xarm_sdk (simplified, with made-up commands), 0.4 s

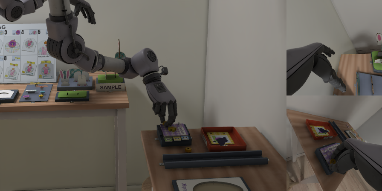R 387 -328 51, 0 0 -100, -14 -99 0, 16, tips 15 32 124, 22 63 125, 5 62 125, -12 42 57, -27 39 52. L 593 424 282, 0 0 -100, -100 0 0, 96, tips 15 12 123, 26 -105 124, 5 -106 125, -16 -106 122, -40 -102 103. Base. Camera -656 -1325 609, 65 69 -31, 73 -68 0
right.set_servo_cartesian([386.9, -328.4, 51.0, 179.8, 0.0, -8.3])
right.set_gripper_position(143)
right.move_thumb(14.6, 31.8, 124.5)
right.move_index(21.9, 63.5, 125.1)
right.move_middle(5.0, 62.3, 125.3)
right.move_ring(-11.7, 41.9, 56.6)
right.move_little(-27.5, 38.9, 52.0)
left.set_servo_cartesian([593.4, 424.4, 282.4, -179.9, 0.0, -90.0])
left.set_gripper_position(850)
left.move_thumb(15.0, 12.0, 123.1)
left.move_index(25.9, -105.4, 124.4)
left.move_middle(5.0, -106.2, 125.3)
left.move_ring(-16.1, -106.3, 121.7)
left.move_little(-39.7, -102.0, 103.2)
base.move(0.0, 0.0, 0.0)

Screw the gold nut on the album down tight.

right.set_servo_cartesian([384.4, -328.9, 50.0, 180.0, 0.2, 39.3])
right.set_gripper_position(209)
right.move_thumb(14.9, 28.6, 123.4)
right.move_index(22.0, 67.8, 125.1)
right.move_middle(5.0, 66.0, 124.4)
right.move_ring(-11.7, 42.0, 56.8)
right.move_little(-27.7, 38.8, 52.2)
left.set_servo_cartesian([592.7, 424.4, 282.0, -180.0, 0.0, -90.0])
base.move(0.0, -0.1, 0.0)
